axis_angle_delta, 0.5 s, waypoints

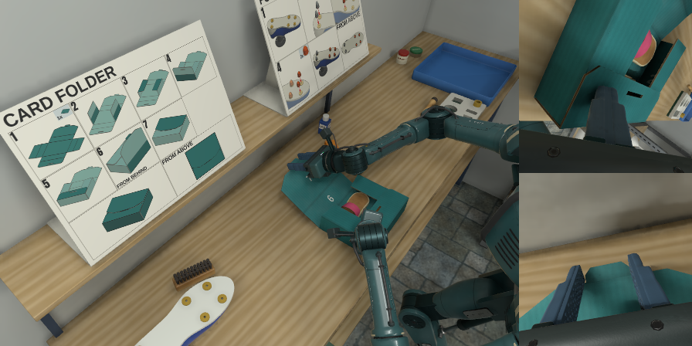R 639 -243 895, 83 -25 -49, -30 -95 -2, 47. L 391 -72 875, 3 -69 -72, 2 -72 69, 0. Base. Camera 432 656 1760, 24 -66 -71, -94 -34 0

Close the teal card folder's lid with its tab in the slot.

right position: 0.5 0.0 -1.0; rotation: 0.21 0.98 -0.02 3.5; gripper: 5.8
left position: 0.0 0.2 -1.1; rotation: 0.91 0.41 0.11 1.2; gripper: 0.0
base: 0.0 0.0 0.0
